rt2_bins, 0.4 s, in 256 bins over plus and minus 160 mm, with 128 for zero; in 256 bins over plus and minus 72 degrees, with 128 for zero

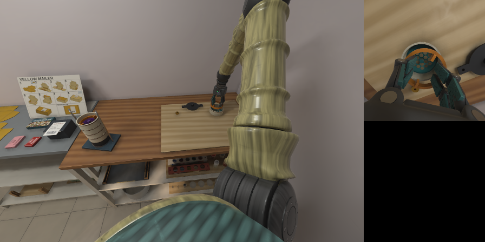R 521 -826 86, 1 -1 -100, 99 17 0, 53. Base. Head -44 43. Camera 110 -54 677, 53 -51 -68, -69 -72 0

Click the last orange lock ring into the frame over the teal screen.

0 128 122 124 129 128 128 133 128 128 128 128 128
